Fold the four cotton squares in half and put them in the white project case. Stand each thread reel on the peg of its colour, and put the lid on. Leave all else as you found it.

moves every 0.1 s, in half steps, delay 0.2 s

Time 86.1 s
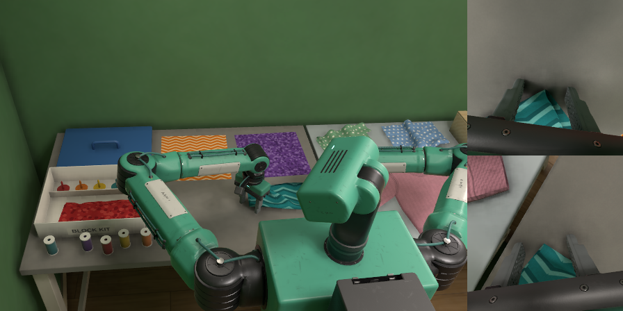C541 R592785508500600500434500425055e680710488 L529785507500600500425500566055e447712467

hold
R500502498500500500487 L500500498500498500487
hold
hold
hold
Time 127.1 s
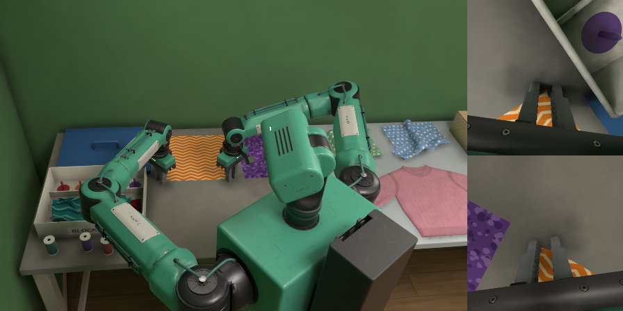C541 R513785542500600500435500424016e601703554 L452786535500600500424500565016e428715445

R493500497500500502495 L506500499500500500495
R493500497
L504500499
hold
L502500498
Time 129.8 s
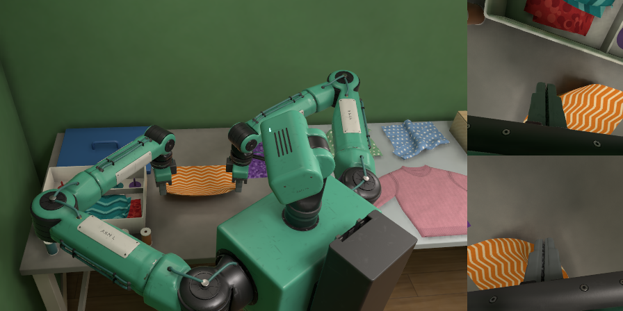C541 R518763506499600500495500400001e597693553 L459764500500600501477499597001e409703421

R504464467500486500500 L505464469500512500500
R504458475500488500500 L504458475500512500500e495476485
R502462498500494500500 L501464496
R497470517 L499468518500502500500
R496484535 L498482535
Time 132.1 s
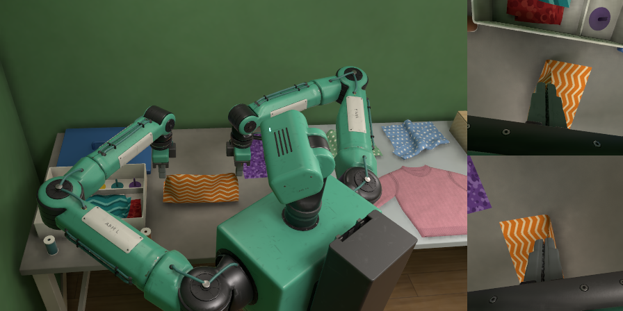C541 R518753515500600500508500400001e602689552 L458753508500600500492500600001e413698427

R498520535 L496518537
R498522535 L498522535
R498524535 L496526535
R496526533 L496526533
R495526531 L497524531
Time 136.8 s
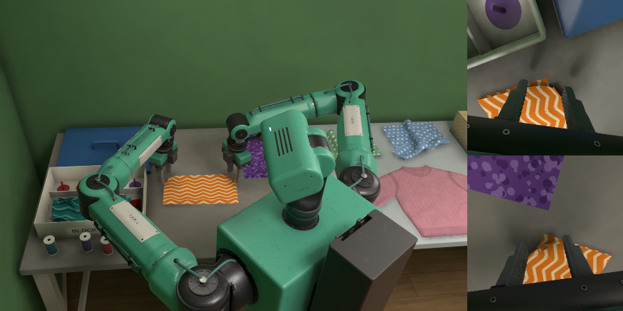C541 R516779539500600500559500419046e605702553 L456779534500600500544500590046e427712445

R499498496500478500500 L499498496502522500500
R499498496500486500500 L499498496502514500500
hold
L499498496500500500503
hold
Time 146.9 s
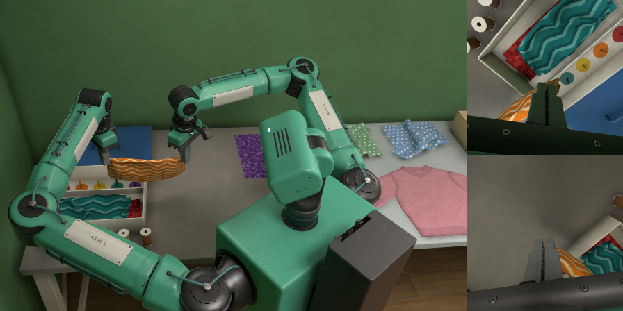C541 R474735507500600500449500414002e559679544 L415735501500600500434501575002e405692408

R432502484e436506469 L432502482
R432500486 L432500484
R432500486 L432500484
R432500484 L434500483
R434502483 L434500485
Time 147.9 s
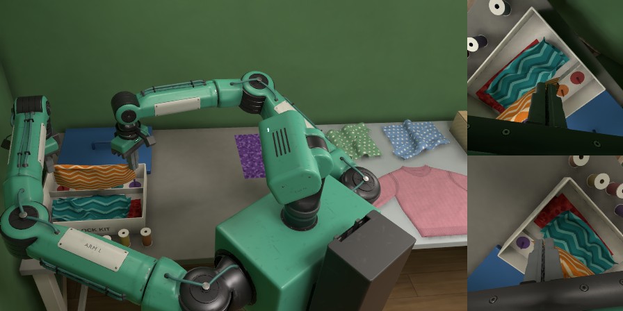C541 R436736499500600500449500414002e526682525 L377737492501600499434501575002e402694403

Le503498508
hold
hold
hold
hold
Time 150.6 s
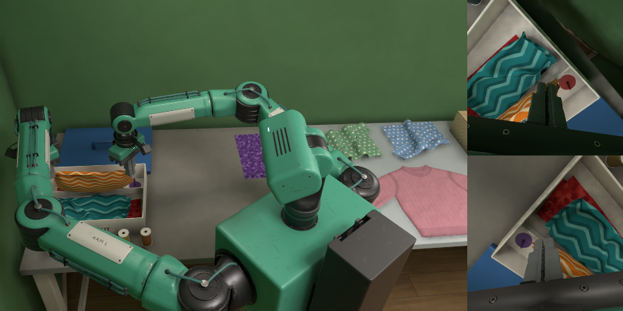C541 R433752508500600500449500414002e524691526 L373752501500600500433500574002e405700412

R506522477500502500500e493510495 L504520477
R506520475e493504493 L504520475500498500500
R504520475 L506520475
R504520477500502500500 L506520477500498500500
R506522479 L506522479500498500500
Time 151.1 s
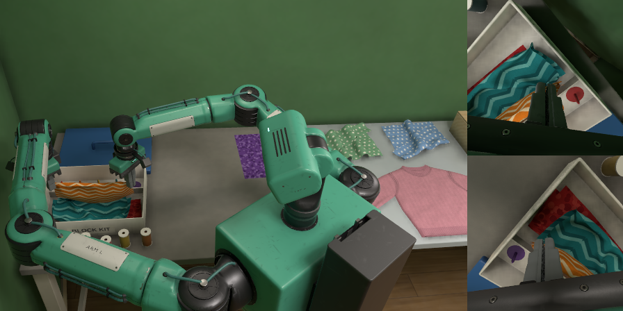C541 R433758502500600500447500415002e523693526 L374759495500600500431500573002e402704404

R506522479500502500500 L504522479500498500500
R504524479500504500500 L506522479500498500500
R504524479 L506522477500496500500
R504522479498502502500 L504522479
R504520479498502502500 L505522481500498500500e498508486
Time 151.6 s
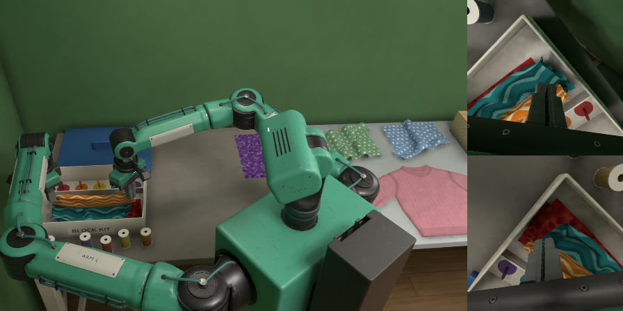C541 R434765495500600500445501416002e521696524 L375765488500600500430500571002e399707397

R505522483500504500500 L505520483500498500500e498506488
R503522483 L503520483500498500500e498508490
R503520485500502500500 L503520485500496500500
R504518487500502500500 L506520487
R506520487500502500500 L506520487500498500500
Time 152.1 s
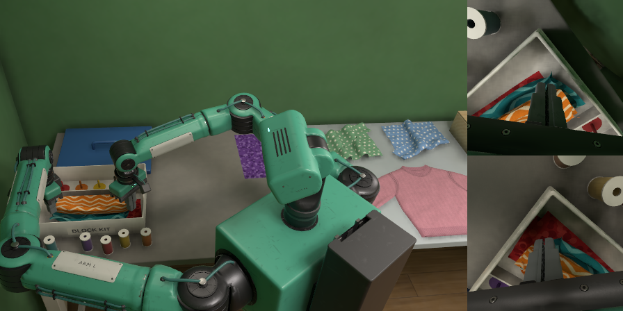C541 R434772490500600500443500418002e519699523 L375772483500600500428500569002e398709392

R505520485500502500500 L503518485
R504516487500502500500 L502514487500498500500
R503510491500502502500 L503510491
hold
hold
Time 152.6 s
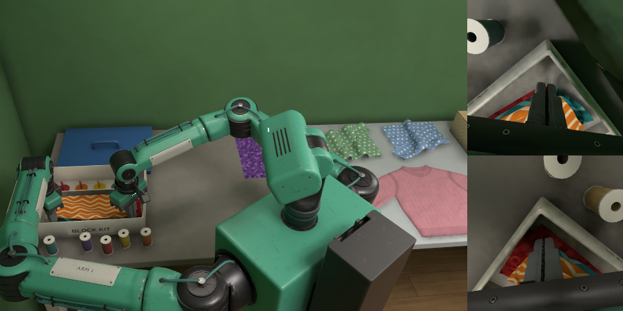C541 R435778486500600500441500419002e518702522 L376778479500600500426500568002e398712388

hold
R502498500
R502498500500500500505 L504498499500500500505
hold
R502498500500500500508 L502496500500500500508
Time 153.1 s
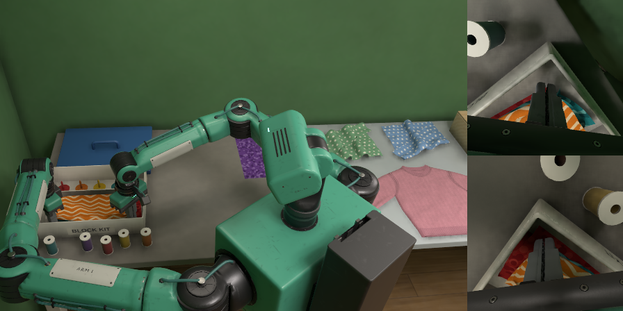C541 R434778486500600500441500419002e518703522 L376779479500600500426500567002e398712388

hold
R504496499500500500504 L502496500500500502504
R504490499 L504492499
R502484500e495490495 L504484499
R502478500 L502478500
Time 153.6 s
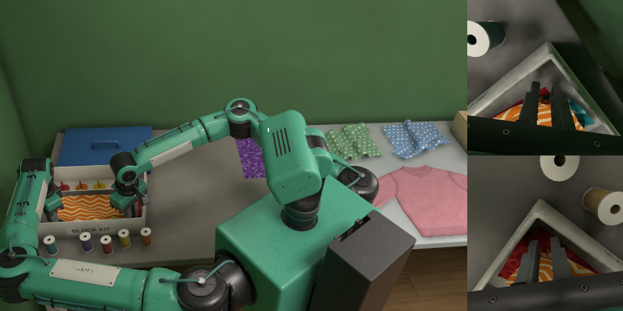C541 R435778486500600500441500419015e518703522 L376778479500600500426500567015e398712388

R502472500 L502470500
R503462504 L504460501
R501450508 L507448507
R502444512 L510442510
R505442515e509474503 L511440516
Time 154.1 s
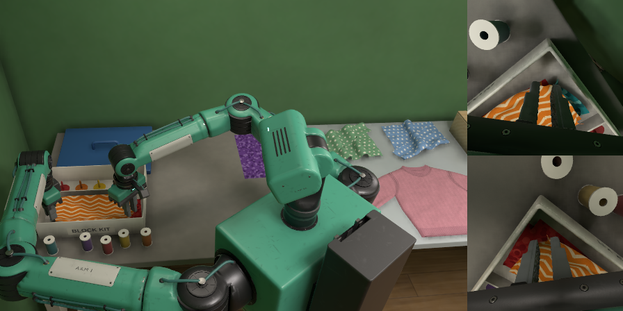C541 R434770487500600500441500419015e518699522 L376771479500600501426500567015e397709388

R517446525e518472511 L517446525e506476532
R526456534e526476520 L522456533e509478539
R528466532 L520466531
R522476522 L516476522
R512488510 L508486511
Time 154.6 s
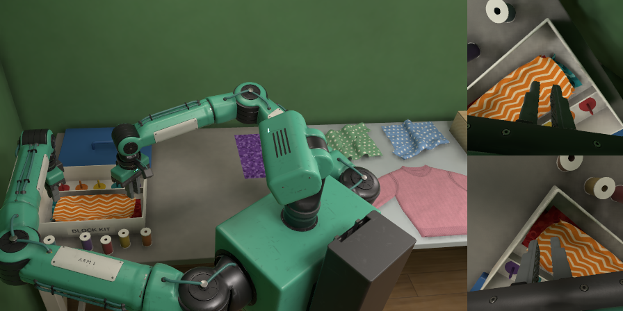C541 R438757493500600500441500419015e523691526 L380757486500600500426500567015e399703393

R504496501
hold
hold
L504498499 B500500499
B500500490
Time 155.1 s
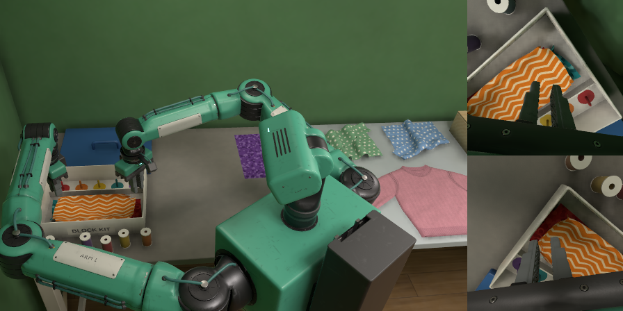C541 R439754495500600500441500419015e526689528 L381755488500600500426500567015e399702396

B500500475
B500500459
B500500446
B500500439
B500500439
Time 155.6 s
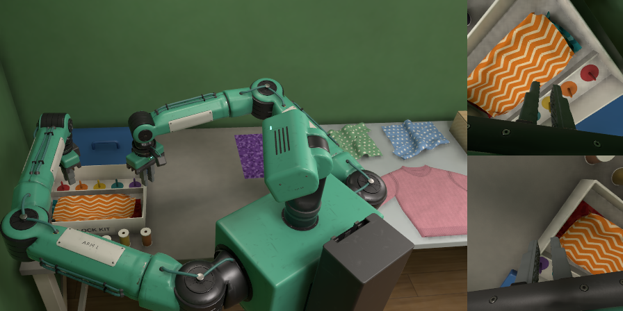C541 R449755506500600500434500425015e536689530 L390755504500600501433500574015e399702407

B500500444
B500500454
B500500468
B500500485
hold
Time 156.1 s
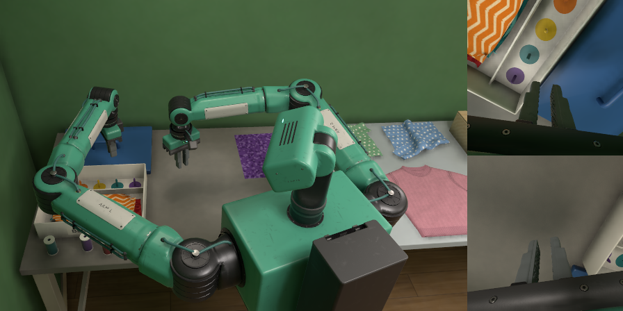C541 R473755526500600500420500440015e564689531 L415755536500600500449500586015e404702440

hold
hold
hold
R514498501 L514498500
R527498503500498500503 L526498499500498500503
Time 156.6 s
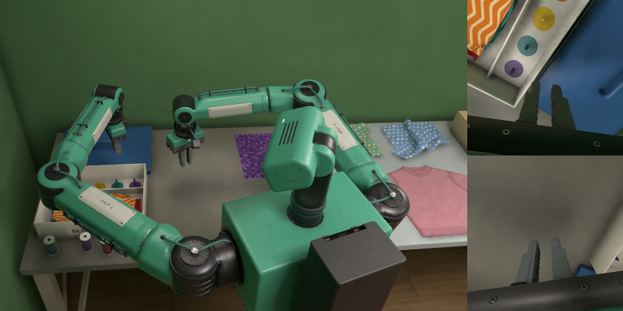C541 R474755527500600500419500442015e567689530 L416755538500600500451500587015e406702444

R546498510500496500500 L545498500500494500500
R566500515500494500503 L563498501500492500503
R582500518500494500500e577498523 L580498502500492500500
R593500520500494500503e585496521 L590500502500492500503
R595500522500492500500e591500518 L592500502500490500500
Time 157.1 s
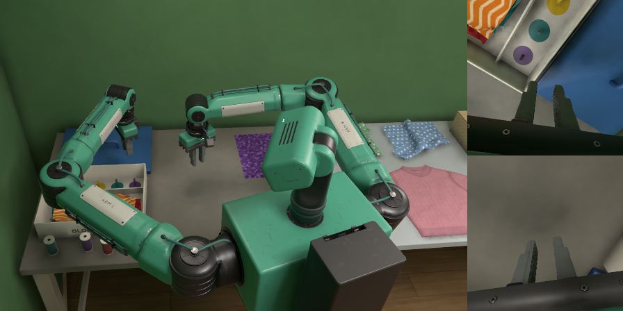C541 R486755529500600500421500439021e576689534 L427755538500600501447500585021e406702446

R595500520500492500503e588502513 L592500502500490500504
R595500520500494500500e589502509 L592500502500492500500
R595500522500494498504e588504505 L592498502500492500503
R595500522500492498500e587506501 L592500502500490500500
R595502522500492500503e591510496 L592500502500490498503
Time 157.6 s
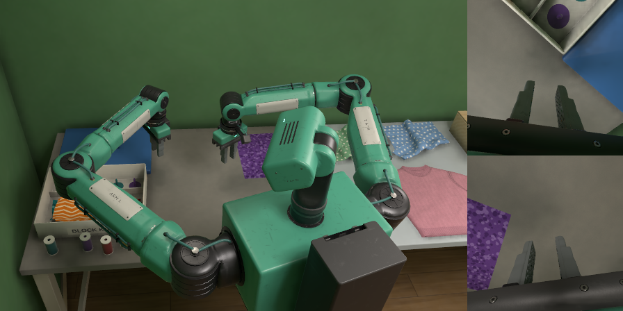C541 R512755535499600500425500434032e602688538 L452756539499600501440499580031e412702453

R593502520500492500500e588508490 L591500500500490498500
R593500520500492498503e587510487 L589500500500490500503e540496542
R593500520500494498500e586510483 L590500502500490500500e544494543
R593500520500494500503e586512479 L590500502500492500504e548498542
R593500520500492500500e585514473 L590502502500492500500e548504542
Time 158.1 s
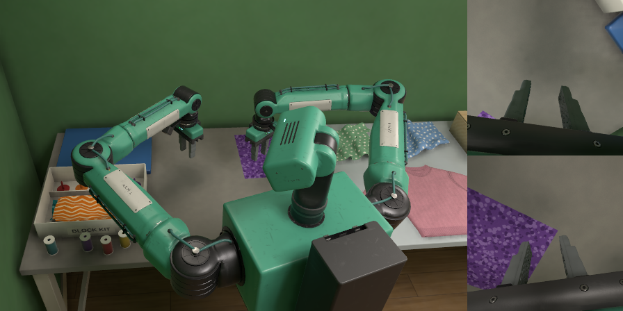C541 R538756541500600500430500428037e628690536 L478756540499600500432499573037e421701463

R593500520500492498504e582514469 L590500502500490500503e552502542
R593500520500494498500e577514466 L589500500500490498500e554500539
R591500520500494500500e575514462 L587500501500490498500
R587504519500492500500 L584504501500492500500
R580508516500494498504 L577508500500492500504
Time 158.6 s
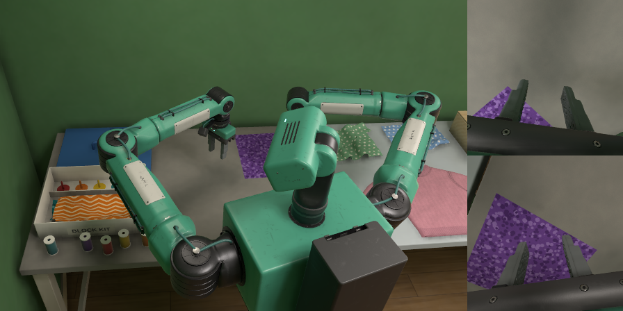C541 R564757548499600500435499424044e653693528 L503757541500600500426500567044e434700475

R565518513500496498500 L563518499502492500500
R550528507502496500500 L549528499502494500500
R535536504 L536536500500496498500
R525540502500498500500 L528540499
R518540501500498498500 L522540498500498500500
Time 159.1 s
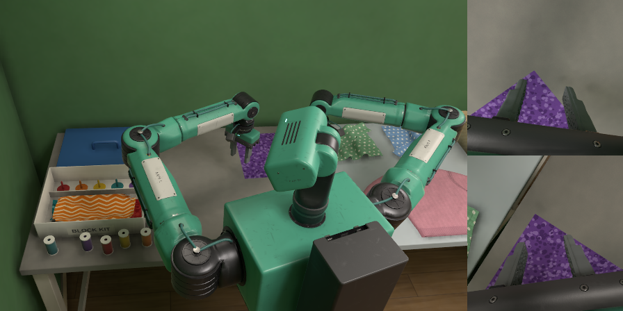C541 R583762551499600500439500420048e669699518 L521762542499600500421500561048e448702483

R516534499e506508497 L516534499e518514507
R512522498e504502497 L512524498502498500500
R506512499 L508514497
R502504498 L503506495
L500500498
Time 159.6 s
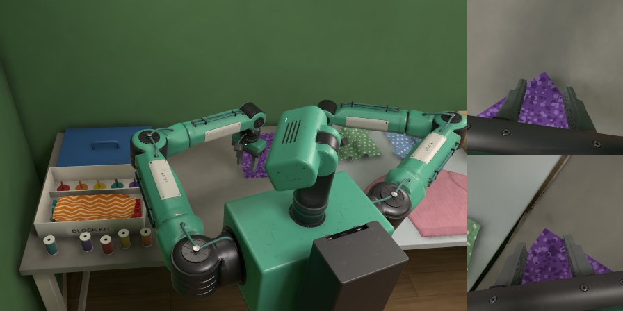C541 R588772552500600500440500420048e672702516 L527771542500600500420500560048e452707485

hold
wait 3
R498498498 L497498496
R495498497 L495498497
hold
hold
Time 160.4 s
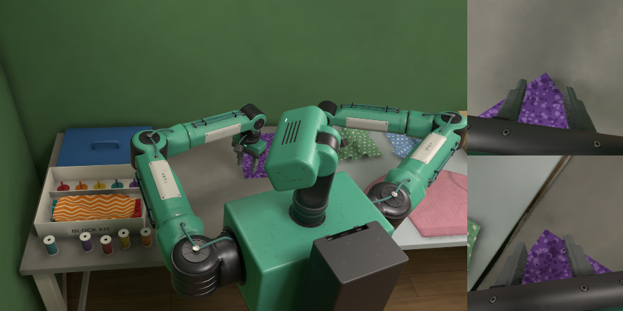C541 R588772552500600500440500420048e672702516 L527772542500600500420500560048e453708485

hold
R500506498 L500506498
R500516498 L500518498
R500526498 L500530498
R498534498 L498536498
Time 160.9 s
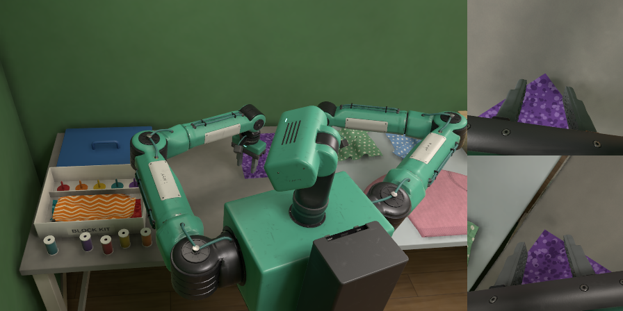C541 R588773552500600500440500420048e672702516 L527773542500600500420500560048e452708485

R498534498 L498536498
R500528498 L500532498
R499520496 L500522498
R500514498 L500514498
R500510498 L500510498
